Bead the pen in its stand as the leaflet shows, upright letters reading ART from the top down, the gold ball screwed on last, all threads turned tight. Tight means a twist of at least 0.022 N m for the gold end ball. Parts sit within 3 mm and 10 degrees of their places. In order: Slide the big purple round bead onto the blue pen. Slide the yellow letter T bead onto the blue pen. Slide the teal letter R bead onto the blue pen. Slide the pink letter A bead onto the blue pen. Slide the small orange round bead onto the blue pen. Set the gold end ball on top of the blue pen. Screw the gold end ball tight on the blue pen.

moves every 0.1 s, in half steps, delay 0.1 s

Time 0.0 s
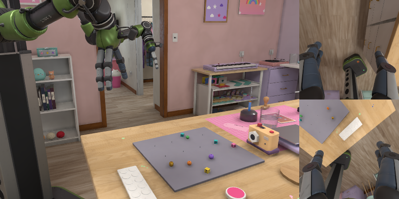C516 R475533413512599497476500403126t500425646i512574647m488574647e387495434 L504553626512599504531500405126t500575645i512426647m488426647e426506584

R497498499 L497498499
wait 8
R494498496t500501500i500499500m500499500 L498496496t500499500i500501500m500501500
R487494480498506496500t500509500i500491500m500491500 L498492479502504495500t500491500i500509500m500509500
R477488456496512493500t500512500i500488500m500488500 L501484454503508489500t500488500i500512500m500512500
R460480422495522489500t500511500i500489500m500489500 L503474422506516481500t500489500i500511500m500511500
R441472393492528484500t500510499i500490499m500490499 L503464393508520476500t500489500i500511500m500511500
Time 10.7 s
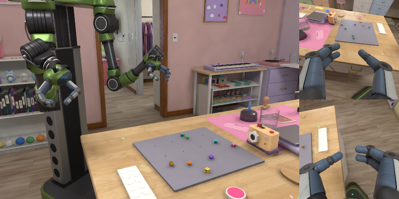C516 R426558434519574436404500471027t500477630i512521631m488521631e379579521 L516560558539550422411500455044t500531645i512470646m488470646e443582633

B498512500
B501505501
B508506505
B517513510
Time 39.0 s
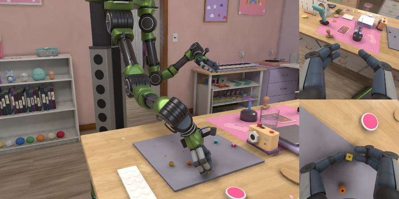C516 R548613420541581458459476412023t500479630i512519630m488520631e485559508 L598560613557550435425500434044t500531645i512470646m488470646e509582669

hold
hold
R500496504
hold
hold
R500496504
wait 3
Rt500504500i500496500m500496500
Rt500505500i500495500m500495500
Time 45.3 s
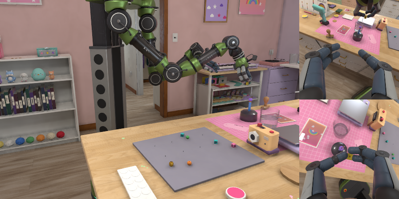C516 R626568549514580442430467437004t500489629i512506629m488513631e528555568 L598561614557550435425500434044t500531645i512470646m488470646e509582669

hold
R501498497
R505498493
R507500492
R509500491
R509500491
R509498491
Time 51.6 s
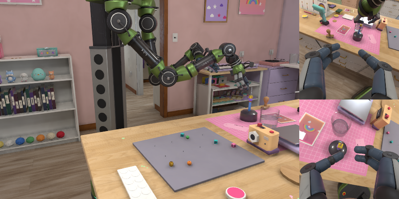C516 R622576547519580443433468433022t500480630i512519630m488519631e520562566 L598561614557550435425500434044t500531645i512470646m488470646e509582669

R368544410496476493500
R367546409495476494500
R368546410495476494500
R369546412495476494500
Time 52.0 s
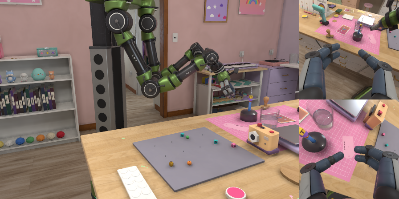C516 R600583532531577445442469425022t500480630i512519630m488519631e497576561 L598561614557550435425500434044t500531645i512470646m488470646e509582669

R369546412496478493500
R369546412496478493500
R370546414495476491500
R368544415495474491500
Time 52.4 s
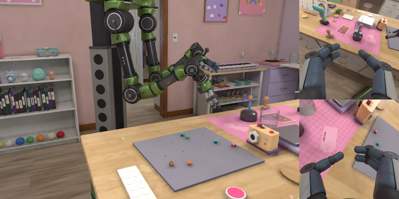C516 R579591517542575448452470418022t500480630i512519630m488519631e474582561 L598561614557550435425500434044t500531645i512470646m488470646e509582669

R369544417495470491500
R368544417495468489500
R375540423495468489500
R385536429493470490500
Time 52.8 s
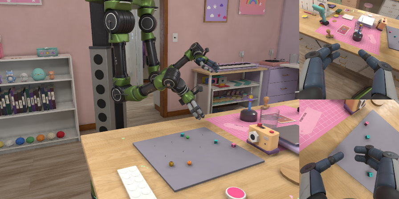C516 R557599503554571455465470411022t500480630i512519630m488519631e460583567 L598560614557550435425500434044t500531645i512470646m488470646e509582669

R405530443494474492500
R429524458495480496500
R455514474498488496500
R477506485
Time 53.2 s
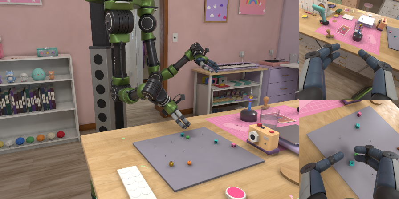C516 R540604493565566463478469407022t500480630i512519630m488519631e459583570 L598561614557550435425500434044t500531645i512470646m488470646e509582669

hold
hold
hold
hold
hold
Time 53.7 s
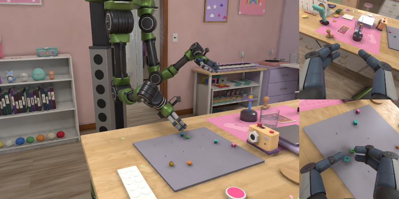C516 R537605491566565464480469407022t500480630i512519630m488519631e459583570 L598561614557550435425500434044t500531645i512470646m488470646e509582669

hold
R499500503
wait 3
R498512501498496501500
R500526500498494501500
R500536500500492500500
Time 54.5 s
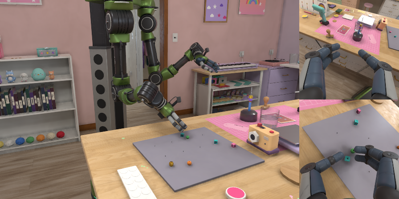C516 R537606491567566464481469407022t500480630i512519630m488519631e459583570 L598561614557550435425500434044t500531645i512470646m488470646e509582669

R500534500500492500500
R498524501
hold
hold
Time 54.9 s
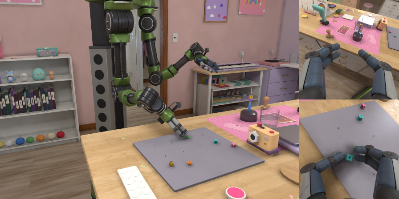C516 R538612491568566467485469406022t500480630i512519630m488519631e459583570 L598561614557550435425500434044t500531645i512470646m488470646e509582669

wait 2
Rt500505500i500495501m500495500
hold
Rt500505500i500495500m500495500
Rt500505500i500494500m500494500
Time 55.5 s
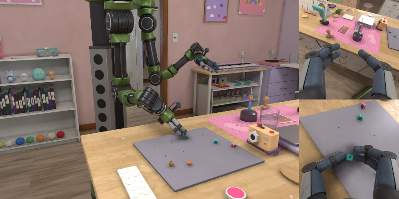C516 R537612491568566467485469406016t500483630i512516631m488516631e459583570 L598561614557550435425500434044t500531645i512470646m488470646e509582669

Rt500505500i500494500m500495500
Rt500505500i500495500m500494500
Rt500500499i500494499m500500499
Ri500494500
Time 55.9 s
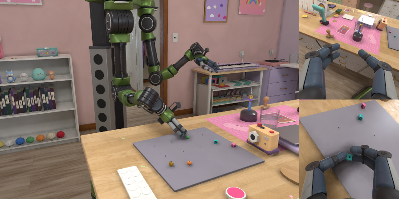C516 R537612491568566467485469406007t500487630i512510631m488513632e459583570 L598561614557550435425500434044t500531645i512470646m488470646e509582669

Rt500503498i500499499m500497498
Rt500506498i500500499m500495498
Rt500506498i500500498m500494498
hold
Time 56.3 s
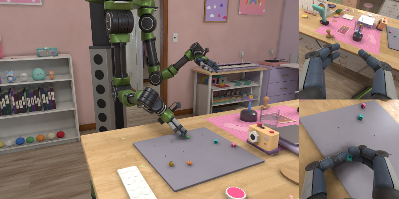C516 R537612491568566467485469406004t500488629i512506630m488513631e459583570 L598561614557550435425500434044t500531645i512470646m488470646e509582669

hold
hold
R498486501
R500464500
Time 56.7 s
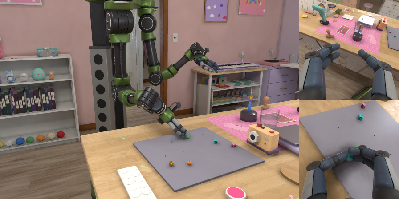C516 R537612491568566467485469406003t500489629i512506629m488513632e459583570 L598561614557550435425500434044t500531645i512470646m488470646e509582669

R514436511500504500500
R538414526500510500500
R569406547499518503500
R599410566497524504500
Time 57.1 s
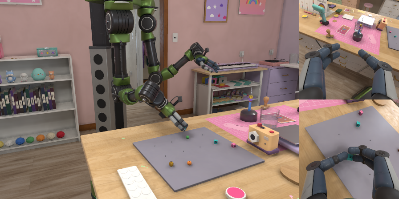C516 R540604492567566465483469407003t500489629i512506629m488513632e460583569 L598561614557550435425500434044t500531645i512470646m488470646e509582669

R617416579496528502500
R625422586498532501500
R629422589497532499500
R632424590497532499500
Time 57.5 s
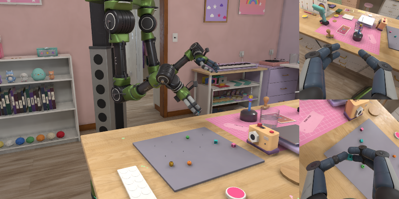C516 R558589504559567454469466411003t500489629i512506629m488513632e462583565 L598561614557550435425500434044t500531645i512470646m488470646e509582669

R633424589497532499500
R633428589498534501500
R634436591498534501500
R638444593496534502500
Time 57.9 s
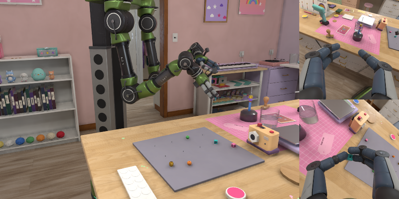C516 R580577518548567443453464419003t500489629i512506629m488513632e478581560 L598561614557550435425500434044t500531645i512470646m488470646e509582669

R639454595496534502500
R642464596496532502500t500503499m500493496
R635474592498532501500
R627484585498528501500
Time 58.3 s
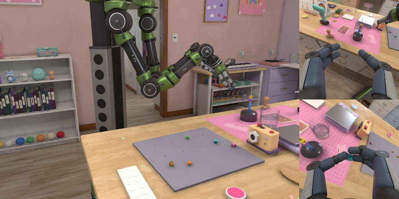C516 R604569533534566433438462431003t500489629i512506629m488513632e502573563 L598561614557550435425500434044t500531645i512470646m488470646e509582669

R604490570498524501500
R578496552498516501500
R548500532500510500500
hold
